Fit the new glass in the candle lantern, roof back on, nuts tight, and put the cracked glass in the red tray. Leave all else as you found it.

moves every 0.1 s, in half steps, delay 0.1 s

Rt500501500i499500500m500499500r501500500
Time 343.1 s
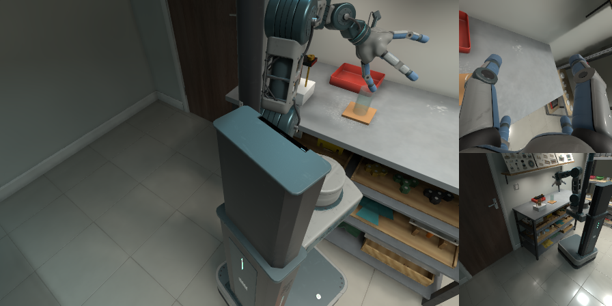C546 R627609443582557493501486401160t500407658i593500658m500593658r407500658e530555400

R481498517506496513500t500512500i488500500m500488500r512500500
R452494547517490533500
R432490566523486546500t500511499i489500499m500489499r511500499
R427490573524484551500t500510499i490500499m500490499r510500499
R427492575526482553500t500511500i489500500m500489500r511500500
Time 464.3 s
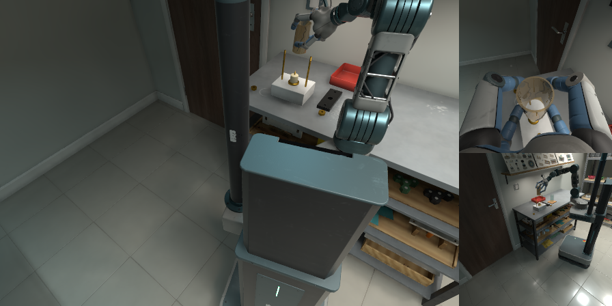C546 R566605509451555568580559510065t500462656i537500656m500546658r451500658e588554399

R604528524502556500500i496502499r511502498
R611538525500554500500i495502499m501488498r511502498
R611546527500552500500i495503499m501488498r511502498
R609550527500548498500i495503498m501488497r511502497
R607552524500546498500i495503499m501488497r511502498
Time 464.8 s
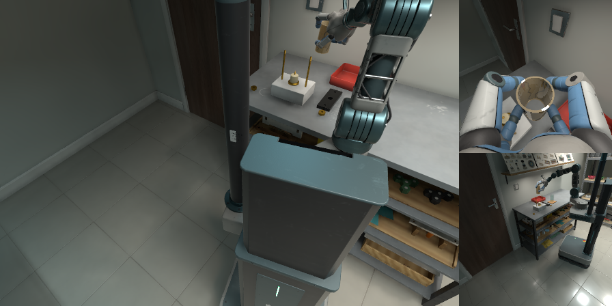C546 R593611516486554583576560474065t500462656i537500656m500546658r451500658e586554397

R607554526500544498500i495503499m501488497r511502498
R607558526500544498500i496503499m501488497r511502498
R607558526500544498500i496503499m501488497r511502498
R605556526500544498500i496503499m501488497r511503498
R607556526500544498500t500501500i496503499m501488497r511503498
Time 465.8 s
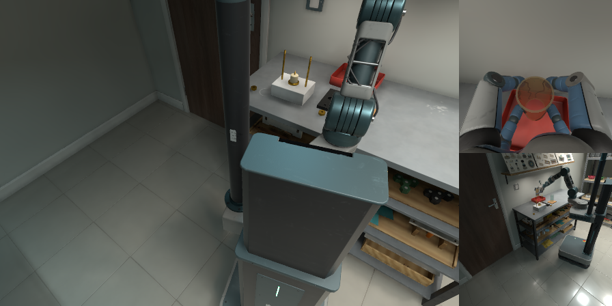C546 R645636529543555572541559431065t500461657i537500656m500546658r451500658e591562426

Ri496503499m501488497r511503498
Ri496504499m501488497r511503498
Ri496504499m502488497r511503498
R500516500498500502500i496504499m502488497r511503498
R500542500495500503500i496503499m502488497r511503498e514516514
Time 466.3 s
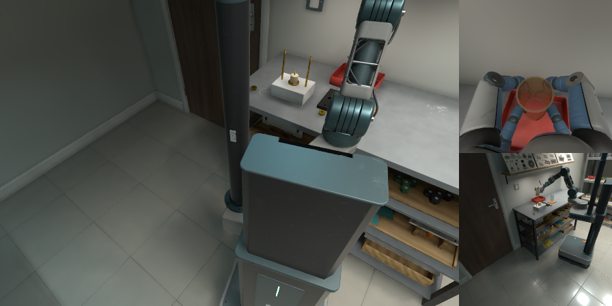C546 R645636528544554572541559431065t500462657i537500656m500546658r451500658e591562427

R502560498493500503500i496503499m502488497r511503498
R503558496i495503499m502488497r511503498
R498550498498500502500i495503499m502488497r511503498
R498546500i496503499m502488497r511503498
R500540500i496503499m502488497r511503498
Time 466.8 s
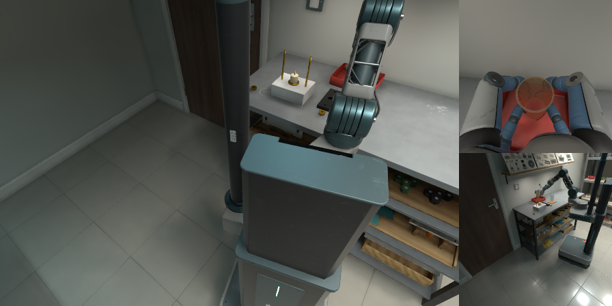C546 R645650528542558570540557428065t500462657i537500656m500546658r451500658e594566432

R500536500i496503499m502488497r511503498
R500524500i496503499m502488497r511503498
Ri496503499m502488497r511503498
Ri496503499m502488497r511503498
Ri496503499m502488497r511503498
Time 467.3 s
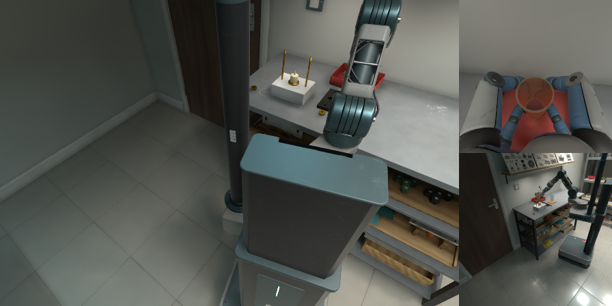C546 R645657528542558570539558428065t500461657i537500656m500546658r451500658e595570436

Ri496503499m502488497r511503498
Ri497502499m502491498r508502499
Rt500501500i499501500m501497500r503501500
Rt500499500i501500500m500501500r499500500
Rt500497500i503500500m500503500r497500500
R500504498t500494500i505500500m500505500r495500500
Rt500479500i521500500m500517499r483500499
R500500500i521500501r481500500
Rm500509500r490500500
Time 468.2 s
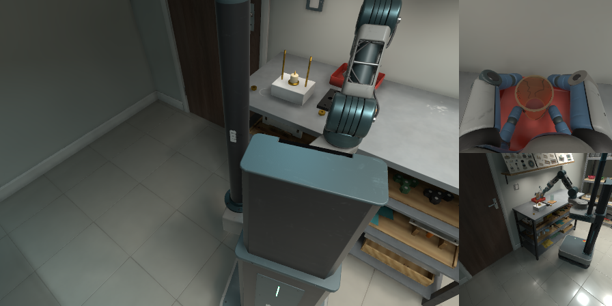C546 R645657528542558569539557428088t500448657i548500657m500556658r441500658e595570436

Rt500495500r501500500
hold
R500492500i502500500r505500500
R496456497
R493416491
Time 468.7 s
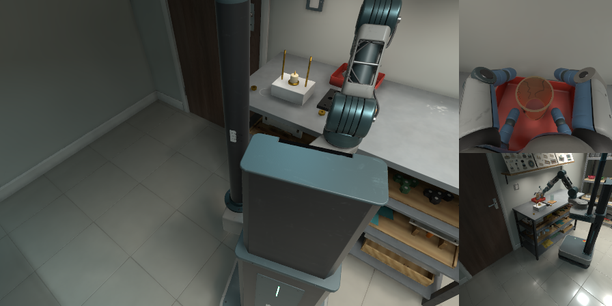C546 R645656528542558569539557428103t500439657i560500657m500561658r438500658e595569435

R489392482
R483392471
R477404454500498500500
R473424431500494500500
R471458406502490500500
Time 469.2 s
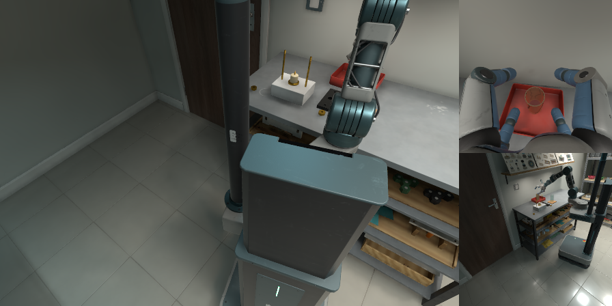C546 R640630520542558570540558429103t500439657i561500657m500561658r439500658e588559419

R470488387502486498500e492480379
R470504377502482498500e495488375
R471508373502482500500e489494374
R468510375502482500500e487498374
R468510377502482500500e495502371
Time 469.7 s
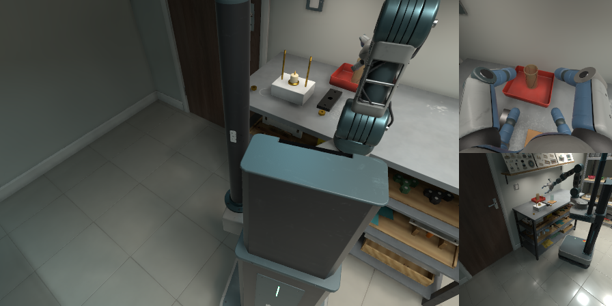C546 R633628490533555577550559436103t500439657i561500657m500561658r439500658e585554388

R472508380504482501500e505504373
R473508386504484501500e510502380
R477506421502488500500e508498416
R488502465
hold
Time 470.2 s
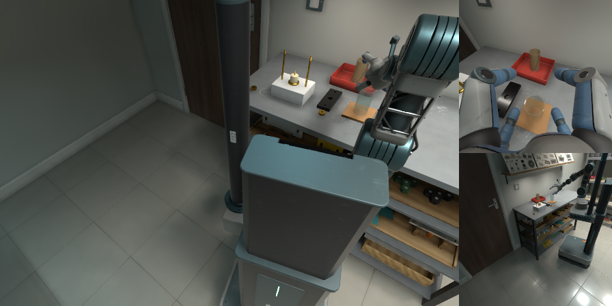C546 R626629464524552582558560445103t500439657i561500657m500561658r439500658e585554358

R499502504
hold
R501508504
R507536517
R509564528e545498568
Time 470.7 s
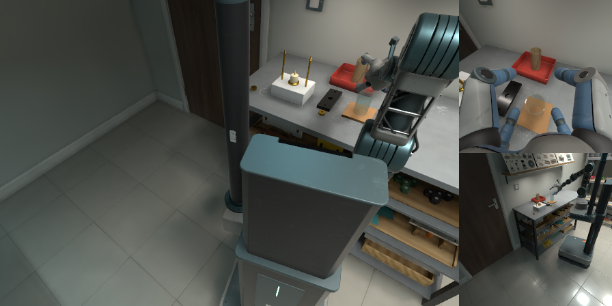C546 R626631465523552582558560445103t500439657i561500657m500561658r439500658e586554358

R505582521e552506574
R501584504e546516567
R498580498500500500500e537524559
R498568500e528526549
R498540500
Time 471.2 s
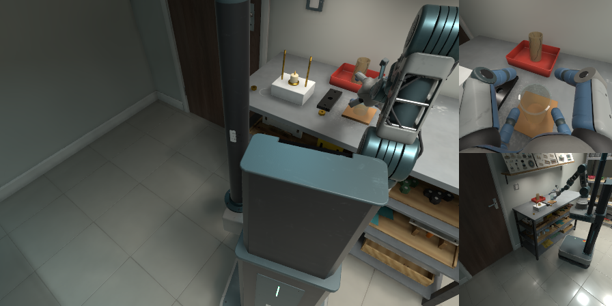C546 R627651468523553582558560445103t500439657i561500657m500561658r439500658e597556376

R500512498
R500500498
hold
Rt500503500i498500500m500498500r502500500
Rt500512500i488500500m500488500r512500500
Rt500512500
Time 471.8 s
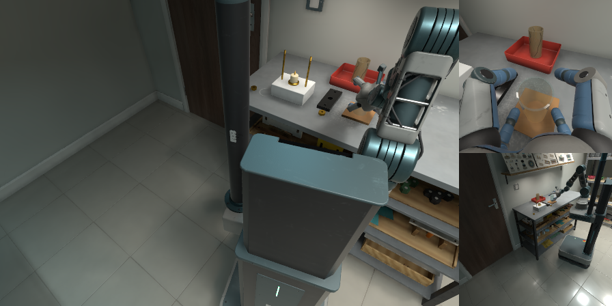C546 R627654468523553582558560445102t500439657i561500657m500561658r439500658e599559380

Rt500512500i488500500m500488500r512500500
Rt500512501i488500500m500488500r512500500
Rt500512500i488500500m500487500r508500500
Rt500512500i488500500m500500499r499500499
Rt500506500i489500500
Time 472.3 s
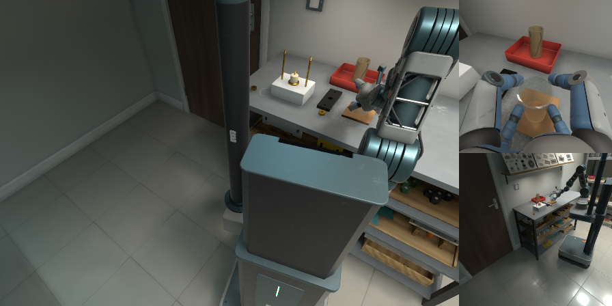C546 R627655468523553582558560445070t500459658i543500658m500548659r452500658e599559380

Rt500501499i498500499m500491498r508500498
Rt500503498i495500497m500483496r515500497
Rt500505498i493501497m500482497
R498484502t500506498i493501497m500485497r512500498
R493460505500498500500i494501498m500486497
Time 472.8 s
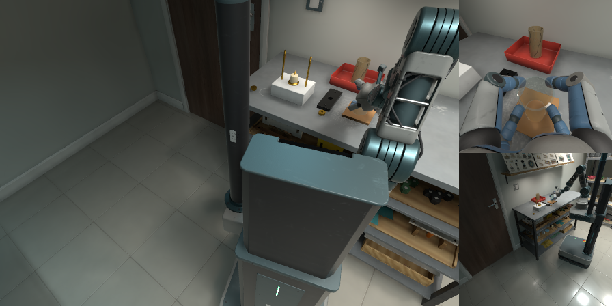C546 R627654468523553582558560445066t500462657i538500657m500547658r453500657e599559380

R477432516500486500500i494501499e475486441
R457410527500474500500t500504499i494501499r512501498
R446398533500466500500i494501499r512501498
R440394541500464500500i494501498r512501497
R440394543500464500500i494502498r512501497
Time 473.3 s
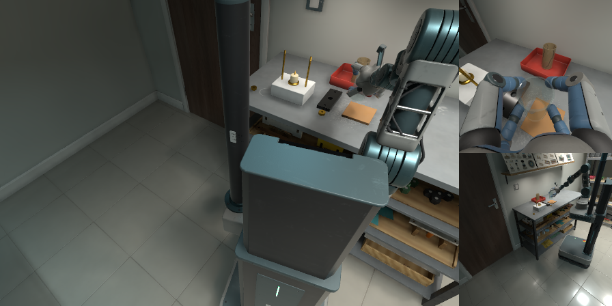C546 R619636473510553584566560454065t500463657i538500657m500547658r453500658e593555367

R438392540502464500500i494502498r512501497
R438400542502464500500i494502499r512502498
R436412544500464500500i494502499r512502498
R431428547500466500500i494502499r512502498
R427448549502468500500i494502498r512502497
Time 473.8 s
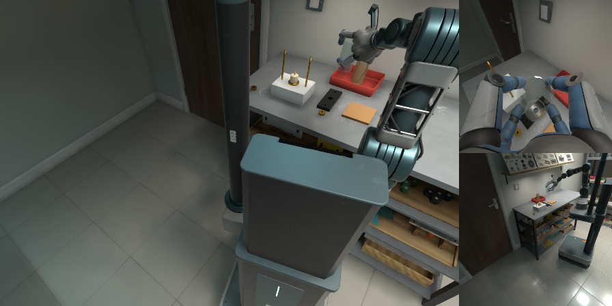C546 R602610484483553583577560477065t500463657i538500657m500547658r453500658e592554366

R422470554502470500500i494502498r513502497
R418488555502472500500i494503498r513502497
R413498556500472502500i494503498r512502497
R413502556500474502500i494503498r512502497
R413504558502474500500i495503498r512502497
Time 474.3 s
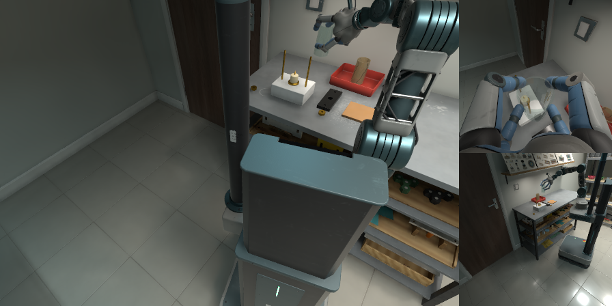C546 R580603497461553575580560499065t500463657i538500656m500547658r453500657e595555381

R413506556502474500500i495503498r513502497e503522578
R439504538500480500500i495503498r513503497
R475500514i494503499r512503497
R496496501i494503499r512503497
R500498498t500503499i495503499r512503497
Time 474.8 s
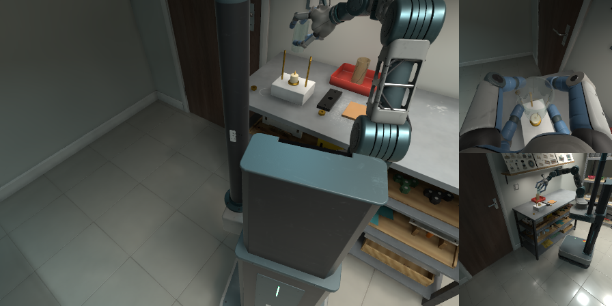C546 R563604508448554567579560513065t500463657i538500656m500547658r453500657e595559397

R500500500502500500500i494503498r513503497
Ri494503498r513503497
Ri495503499r512503498
R500510500i495503499r512503497
R500540500496500497500i495504499r513503497
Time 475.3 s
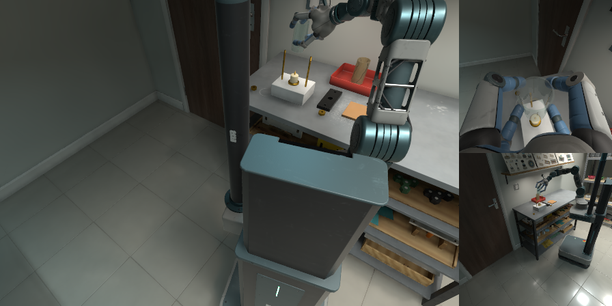C546 R563604508448553567579560514065t500463657i538500656m500547658r453500657e595559397

R502570500494500497500i494504499r513503498
R502588500i494504499r512503498
R502590500498500498500i494504499r512503498
R500588498i495504498r513503497
R498582498i495504498r513503497
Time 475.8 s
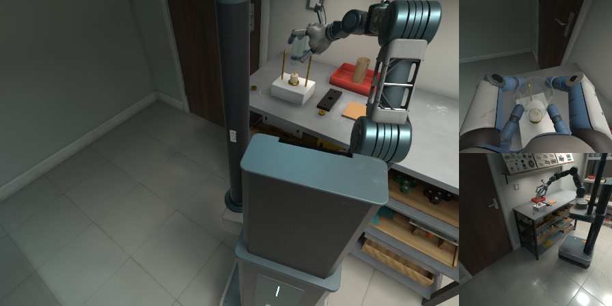C546 R563622508449555566580559512065t500462657i538500657m500547658r453500657e595561401

R500570498i495504498r513503497
R502556498i495504499r513503497
R500542500i495504499r512503497
R500532500i495504499r512503497
R500522500i494504499r512503498
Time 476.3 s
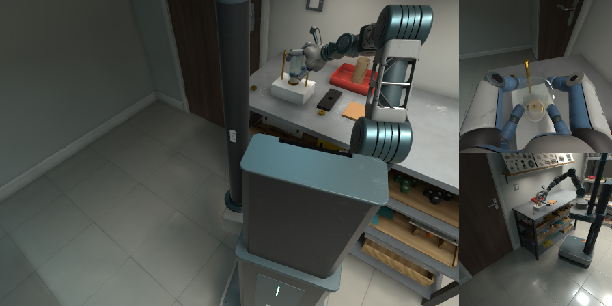C546 R563639508449556566580558513065t500463657i538500656m500547658r453500657e597565407

R500516498i494504499r512503498
R500508500i495504499r512503498
Ri495504498r513503497
Ri494504498r512503497
Ri494504498r512503497
Rt500503500i495503499m500488498r511502498
Rt500501500i498502500m500495499r505501499
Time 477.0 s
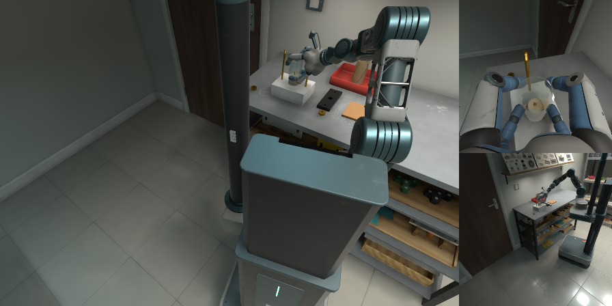C546 R563642508449556566580558513067t500462657i538500657m500548658r452500657e597567409

Rt500499500i501500500m500501500r499500500
Rt500497500i503500500m500503500r497500500
Rt500495500i505500500m500504500r496500500
Rt500484500i516500500m500513500r487500500
Rt500480501i520500501m500520500r479500500
Ri517500501m500513500r486500500
Rt500491500m500503499r497500500
Ri505500500
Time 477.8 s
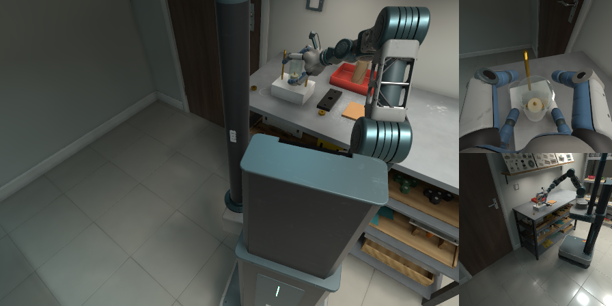C546 R563643508449556566580558512103t500442658i557500657m500564658r435500658e597567409

Rm500497500r504500500
R500470500
R500428500
R500398500e493476458
R500390500
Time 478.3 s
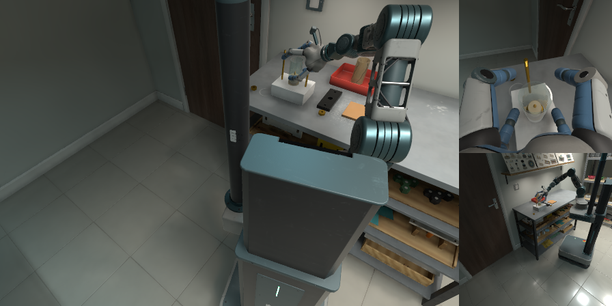C546 R563636508449556566580558512104t500439657i561500657m500562658r438500657e596564406

R507396497498504500500
R515406494496510501500
R535436484490524500500
R557470473482540499500
R570494467478550500500
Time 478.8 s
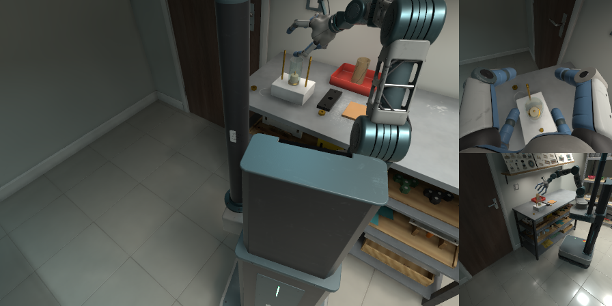C546 R567611507455558568581559503104t500439657i561500657m500562658r438500657e594558395

R575502466478552500500
R576510468476554498500
R574514468476554498500
R564528472472550499500
R554544479467546503500
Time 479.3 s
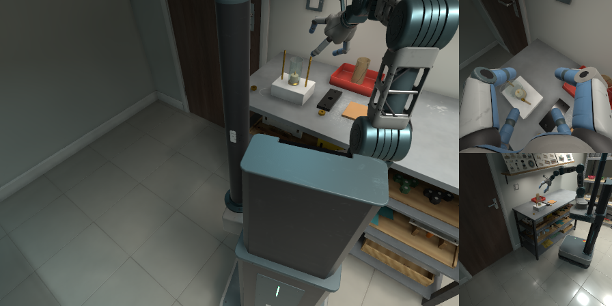C546 R587612498487572568571555455104t500439657i561500657m500562658r438500657e591555383

R543568487461542506500
R532588491456538507500
R523600496454534508500
R519606497454534510500e505532600
R519608497454534510500
